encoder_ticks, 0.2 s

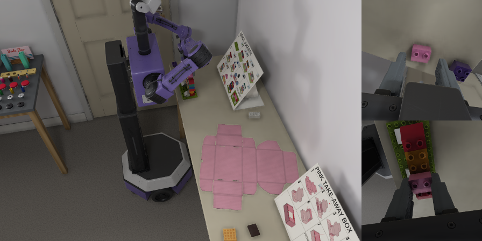R joints 132 7 68 118 104 71 -15, 298 49 144, 0 1 -100, 100 0 0, 30. L joints 95 95 72 139 -70 -98 -5, 328 326 47, 0 0 -100, -98 -18 0, 48. Torso joints 682. Base. Camera 2 -1501 1479, 9 66 -74, 98 -20 -5
3548,2122,2822,3390,3237,2850,1873,30,3126,3131,2869,3628,1250,933,1989,48,682,0,0,2048

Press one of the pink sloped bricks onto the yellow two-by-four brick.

3533,2109,2808,3386,3229,2836,1880,21,3126,3129,2869,3623,1252,933,1986,48,681,0,0,2048
